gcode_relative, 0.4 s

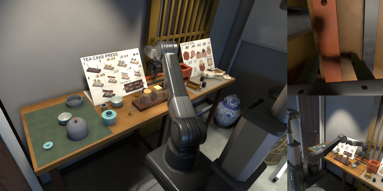R 720 -347 827, 12 1 -99, -99 -1 -12, 61. Base. Camera -211 476 1472, 64 -52 -56, -59 -81 7

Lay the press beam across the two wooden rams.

G91 G1 X0.3 Y0.5 Z-7.6
